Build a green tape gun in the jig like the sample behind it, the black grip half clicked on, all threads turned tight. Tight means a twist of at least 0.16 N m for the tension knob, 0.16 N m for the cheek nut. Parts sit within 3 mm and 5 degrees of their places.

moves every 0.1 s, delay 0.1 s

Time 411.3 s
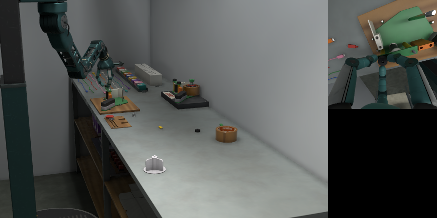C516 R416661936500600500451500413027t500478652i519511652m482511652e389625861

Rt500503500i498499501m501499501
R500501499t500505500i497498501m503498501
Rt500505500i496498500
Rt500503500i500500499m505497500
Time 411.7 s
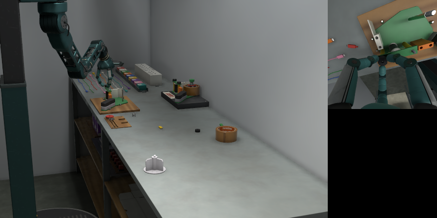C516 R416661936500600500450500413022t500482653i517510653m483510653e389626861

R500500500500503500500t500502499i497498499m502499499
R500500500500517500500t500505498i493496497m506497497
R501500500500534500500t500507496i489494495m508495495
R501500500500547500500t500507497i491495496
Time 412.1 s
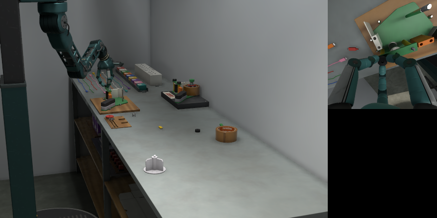C516 R416661936500600500431500428020t500482653i516510653m484509653e388625863

R500500500500554500500
R500499499500558500500t500507497
R500499499500559500500t500508497i490494496m509495496
R500499499499558500500t500509496i489494495m510494495
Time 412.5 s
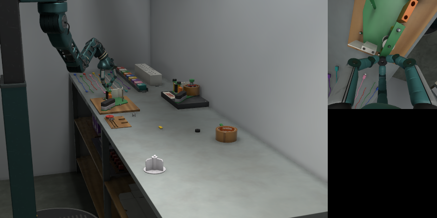C516 R416662936499600500400499500020t500482652i516509653m485509652e386616872

R500499499499557500500m511493494
R501500500500550500500
R500500501500543500500
R499500501500531500500t500508497i491494496m509494496
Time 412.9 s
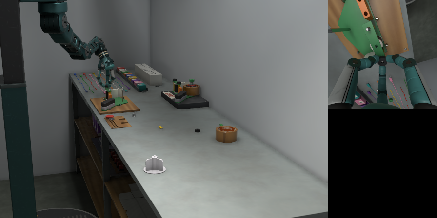C516 R416662936500600500426500567019t500482652i516509653m485509652e389600883

R499500500500515500500t500506497i492495496m507496496
R500500500500504500500
Rt500507497i492495496m507495496
Ri493495496
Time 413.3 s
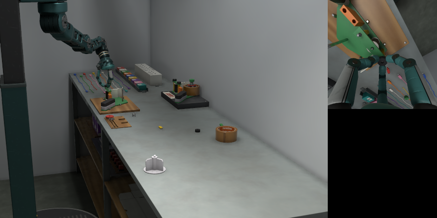C516 R416662936500600500436500576020t500482652i516509653m485509652e391594886

hold
R500500499t500503499i496497499m504498499
R500499498t500499500i499500500m501500500
R500499498500491500500i501500500m499500500
R500500499500475500500t500498500i501501500m499501500
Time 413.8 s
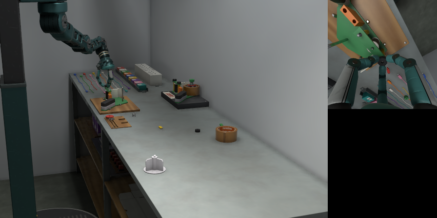C516 R416661936500600500434500576022t500481653i517510653m484509653e390597884

R501500499500459500500i502501499m498501499
R501499500500449500500t500498500
R500499500500444500500
R500500501500442499500
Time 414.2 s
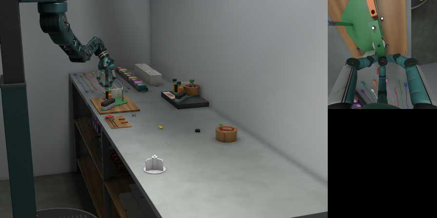C516 R416661936499600500403499524026t500479653i519511652m482510652e387613875

R500500500500442499500t500499500
R500500500500442500500
R500500499501445500500m499500501
R501501499501449500500
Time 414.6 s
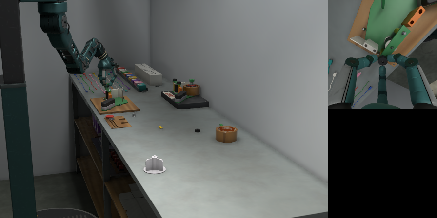C516 R416661936500600499417499444027t500478653i519511652m482511652e387624864

R500501499500462500500
R500500499500481500500
hold
R500500500
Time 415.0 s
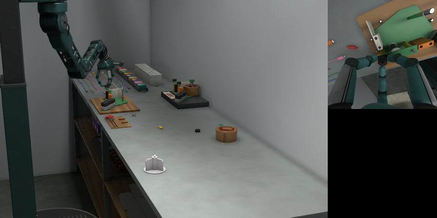C516 R416661936500600500449500414028t500478653i519511652m481511653e389626861

R500500500500500500500
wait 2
R500501499t500505500i496498501m505497500
hold
Rt500505500i496497500m505497500
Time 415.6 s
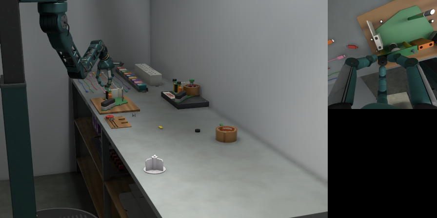C516 R416662936500600500449500414024t500480653i518510653m483510653e389626861

R500500500500503500500t500500499i494497499m501499499
R500500500500517500500t500504498i495497497m505497497
R501500500499534500500t500508497i492495496m510494495
R500499501499547500500t500510496i490494494m512493494
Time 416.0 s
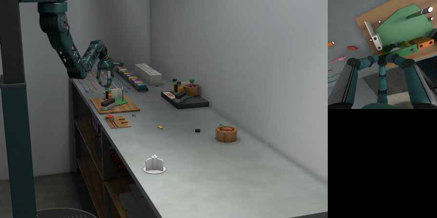C516 R416662936500600500436500424020t500481653i515509653m484509653e388625863

R500499500500554500500t500508497i491495496
R500499500501558500500i490494495m512493494
R500499499500559500500t500509496i489494494m513492493
R500499499500559500500
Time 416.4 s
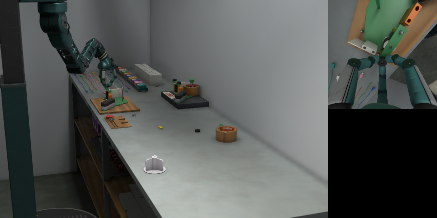C516 R416662936499600500400499491019t500482652i515509653m484509653e386616872

R500499500499557499500
R500500501499549499500
R500500501500541500500
R500500501500531500500t500507497i491495496m511493495
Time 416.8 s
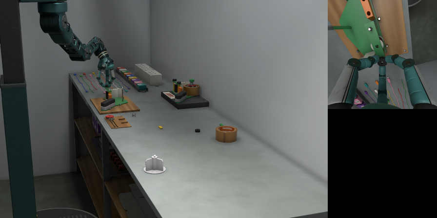C516 R416662936500600500422500562019t500482652i515508652m484509653e389600883

R500500500500517500500t500506498i493496497m509494496
Rm509494496
Rt500506497m510494495
Ri492496496m510493495
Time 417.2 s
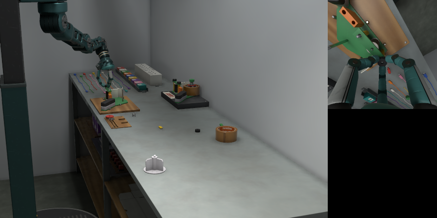C516 R416662936500600500437500578019t500482653i515509653m484509653e391593886

Rt500504498i495498498m506496497
R500499499t500501500i499500500m501499500
R500499498500494500500t500499500i501500500m499500500
R500499498500478500500t500498500i501501500m499501500
R500500499500462500500t500498500i502501500m499501500
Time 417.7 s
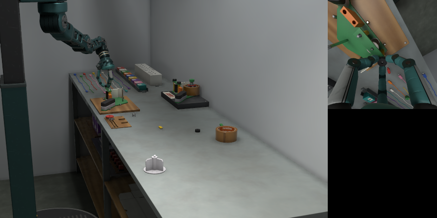C516 R416662936500600500432500573022t500481653i516509653m482510654e389600883

R500500500500450500500t500497500i502501500m498501500
R501500500500444500500i503502499m498501499
R500500500500442500500
R500499500500442500500
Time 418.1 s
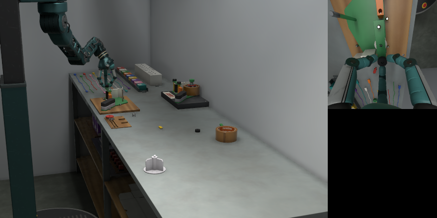C516 R416662936499600500400499509028t500478653i518511653m480511653e386616872

R500499500500442500500
R500500500501444500500m501500500
R500501499501448500500
R500501499501458499500
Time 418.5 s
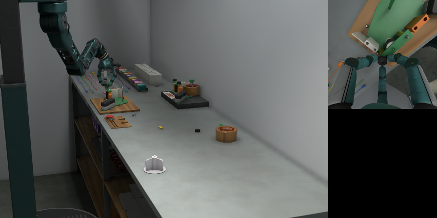C516 R416661936499600500425499433029t500478653i520511652m480511653e388625863

R501500499501477499500
R500500499500492500500
hold
R500500500
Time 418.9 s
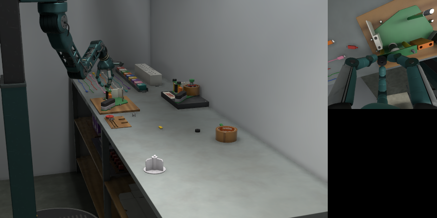C516 R416662936500600500449500414029t500478653i520511652m481511653e389626861

Rt500505500i497498500m504498500
R501500500t500506500i496498500m505497500
Rt500506500m505497500
Rt500500499i496498500m501500499
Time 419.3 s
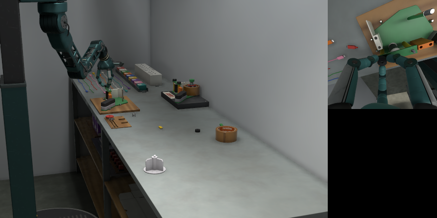C516 R416661936500600500448500414022t500481653i517510652m483510653e389626861

R500500500500507500500i496498500
R501500501500522500500t500505498i498499499m505497498
R501500501499538500500t500510497i495497497m510494496
R500500501499550500500i494496496
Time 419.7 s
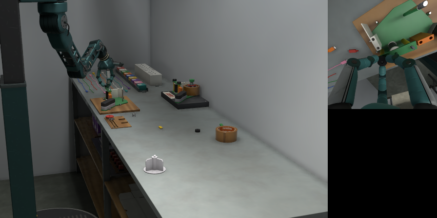C516 R416662936500600500426499433020t500482653i516509652m484509653e388624864

R500500500500556500500i492496496m510494495
R500500499500558500500t500509496i491495495m511493495
R500499499500559500500t500510496i490494495m512493494
R500499499500559500500
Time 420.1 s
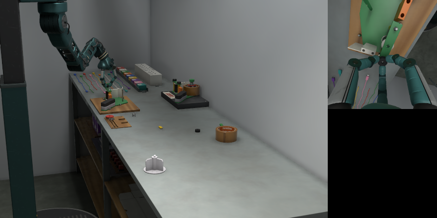C516 R416662936499600500400499509019t500483653i516509652m484509653e387614874

R500500499500554499500
R500500500499545499500
R499500501499536500500i489494494
R499500501500528501500t500507497i492496496m509495496
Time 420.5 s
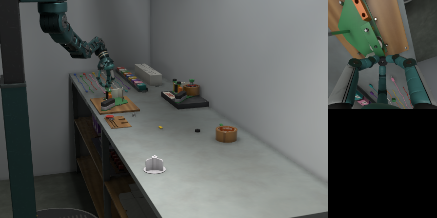C516 R416662936500600500428500569019t500483653i516509652m484509653e390598884

R500500501500515500500
R500500500500505500500
hold
hold
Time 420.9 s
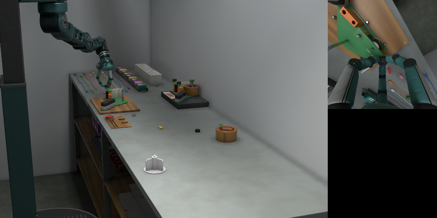C516 R416662936500600500438500578019t500483653i516509652m484509653e391592887

R500500499t500504498i495497498m505497498
R500500498500497500500t500501500i499500500m501499500
R500499498500483500500t500499500i501500500m499500500
R501499498500466500500t500498500i501501500m499501500
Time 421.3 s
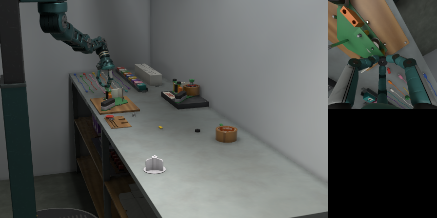C516 R416661936500600500431500572022t500482653i517510653m483510653e390598884

R501500499500452500500i502501499m499501499
R501500500500445500500t500497499i502501499m498501499
R500500501500442500500t500497500i502501500
R500500501500441500500i501501500
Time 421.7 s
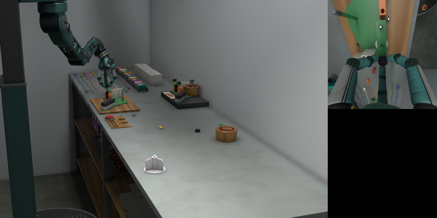C516 R416661936499600500400499505027t500479652i519511652m481511652e386615873

R500500500501441500500
R500500500501442500500
R500500499501446500500
R500500499501453499500
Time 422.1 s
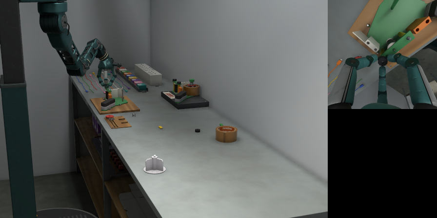C516 R416662936499600500428499430028t500478653i520511652m480511653e388624863

R500500499501471499500
R500500500500489500500
R500500500
hold
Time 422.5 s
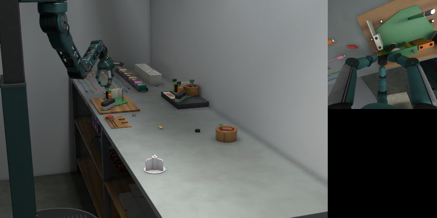C516 R416662936500600500449500414028t500478653i520511652m480511653e389626861

R500500499500500500500t500504500i499499501m503499500
R500500499t500506500i497498501m504497500
R500501499t500506499i496498500
Rt500501500i495497500m505497500
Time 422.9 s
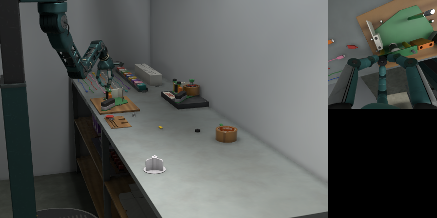C516 R416662936500600500449500414022t500482653i517510653m483510653e389626861

R500501500499503500500i495497500m500500499
R500500500499517500500t500505498i496498498m504497498
R500500501500534500500t500509496i493496495m508495495
R500500501500547500500t500510496i491495495m511494495
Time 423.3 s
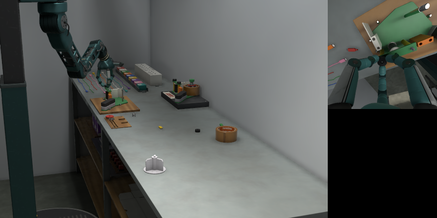C516 R416662936500600500430500429020t500482653i516509653m483510652e388625863

R500500500500554500500i491495495
R500499500500558500500t500510496i490494495m511493495
R500499500500559500500
R501499499500559500500
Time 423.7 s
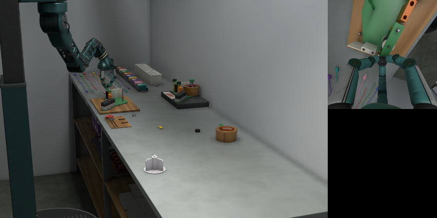C516 R416662936499600500400499502019t500483653i516509652m484509652e386616872

R500499499499557500500
R500500500499549500500
R500500501499540500500
R500500501500531500500
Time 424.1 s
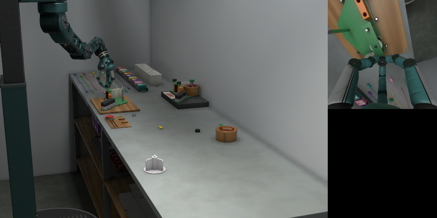C516 R416662936499600500426500567019t500483653i516509652m484509652e389600883

R500500501500518500500
hold
hold
hold
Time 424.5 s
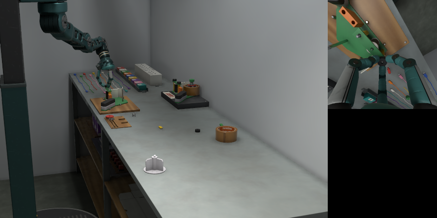C516 R416662936500600500437500578019t500483653i516509652m484509652e391592887

R500500499t500506497i493496497m507495496
R500500498500497500500t500502499i498499499m502499499
R500500498500483500500t500499500i501500500m499500500
R500499499500466500500t500499500i501501500m499501500
R501499499500452500500t500498500i502501500m499501500
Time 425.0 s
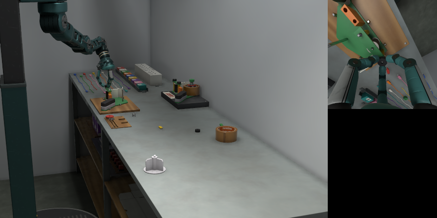C516 R416662936499600500425500567022t500482653i517510653m483510653e389602882

R501500500500445500500t500498500i502501500m498501500
R500500500500442500500t500497500m498501500
R499500500501441500500
R500500500501441500500
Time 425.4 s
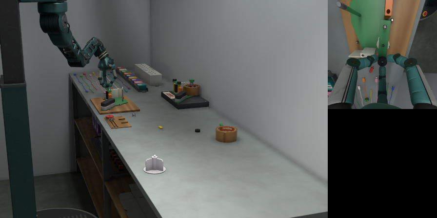C516 R416662936499600499400499494027t500478653i518511653m481511653e386618870

R500500500501442499500
R500500499501446499500i501500500
R500500499500453500500
R501500499500471500500t500500499m501500500
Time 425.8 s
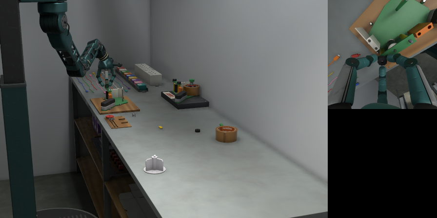C516 R416662936500600500435500424028t500478653i519511653m480511653e389625862

hold
R500500500500498500500
hold
hold
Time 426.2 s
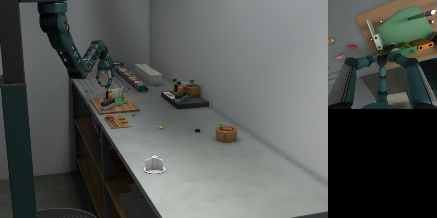C516 R416662936500600500450500413028t500478652i519511653m481511653e389626861

R500501500t500502500i497498500m503498500
Rt500504500i495497500m505497500
Rt500504500m505497500
R501500500500503500500t500499500i495497500m505497500
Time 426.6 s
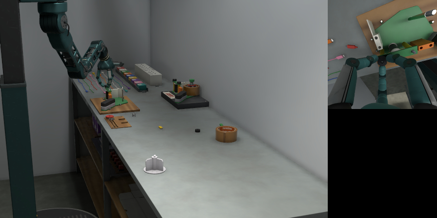C516 R416662936500600500450500414022t500480653i516509653m484509653e389626861

R501500501500517500500t500502499i496498498m504498498
R501500501500534500500t500506497i492496495m508496495
R500500501500548500500t500509496i489494493m512493493
R500499500500555500500i489494494
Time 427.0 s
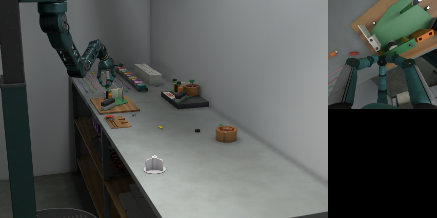C516 R416662936499600500419499442020t500481652i515509652m485509653e387623865

R500499500500558500500
R500499499500559500500
R500499499499558500500
R500499499499557500500
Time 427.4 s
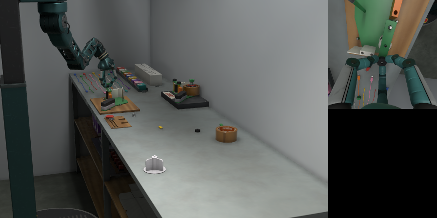C516 R416662936499600500402499522019t500481651i515508652m485509653e387612875

R500499500499549499500
R500500501500540499500
R500500500500531500500
R500499500500518500500
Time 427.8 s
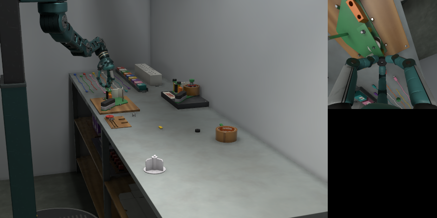C516 R416662936500600500432500574019t500481651i515508652m485509653e390596885

hold
hold
R500500499i490495495m511494494
R500499498500497501500t500503499i496498498m505497498
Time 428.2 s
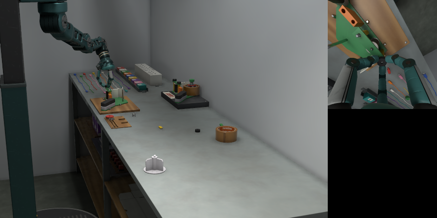C516 R416662936500600500436500577019t500481651i515508652m485509653e391593886

R500499498500483501500t500499500i501500500m499500500
R501499499500466500500
R500500499500452500500t500498500i501501500m499501500
R500499499500445500500
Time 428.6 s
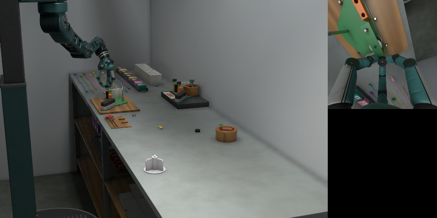C516 R416662936499600500410499544023t500480652i517510653m483510653e388607879

R500500500500442500500t500499500
R501500501501441499500t500501500
R501500501501441500500
R500499500501442500500
